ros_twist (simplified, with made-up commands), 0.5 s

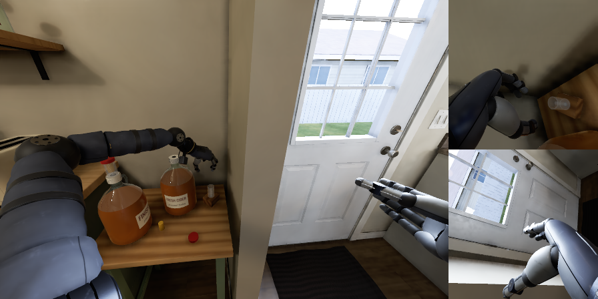R 490 -59 1131, 53 85 1, 80 -49 -33, 96, tips 15 -12 123, 21 106 124, 4 106 125, -13 107 122, -28 104 102. L 576 467 939, 23 23 -94, -76 65 -3, 50, tips 16 -14 124, 24 -80 126, 6 -79 126, -10 -40 66, -21 -39 60. Base. Camera 126 52 1315, 75 51 -42, 56 -83 0

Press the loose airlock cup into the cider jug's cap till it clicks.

right_twist: {linear: {x: 0.000, y: 0.000, z: 0.000}, angular: {x: 0.00, y: 0.00, z: 0.00}}
right_gripper: {position: 0.096}
right_thumb: {thumb_x: 0.000, thumb_y: 0.000, thumb_z: 0.000}
right_index: {index_x: 0.000, index_y: 0.000, index_z: 0.000}
right_middle: {middle_x: 0.000, middle_y: 0.000, middle_z: 0.000}
right_ring: {ring_x: 0.000, ring_y: 0.000, ring_z: 0.000}
right_little: {little_x: 0.000, little_y: 0.000, little_z: 0.000}
left_twist: {linear: {x: 0.037, y: -0.024, z: -0.124}, angular: {x: 0.05, y: 0.01, z: 0.00}}
left_gripper: {position: 0.050}
left_thumb: {thumb_x: 0.000, thumb_y: 0.000, thumb_z: 0.000}
left_index: {index_x: 0.000, index_y: 0.000, index_z: 0.000}
left_middle: {middle_x: 0.000, middle_y: 0.000, middle_z: 0.000}
left_ring: {ring_x: 0.000, ring_y: 0.000, ring_z: 0.000}
left_little: {little_x: 0.000, little_y: 0.000, little_z: 0.000}
cmd_vel: {linear: {x: 0.000, y: 0.000}, angular: {z: 0.000}}
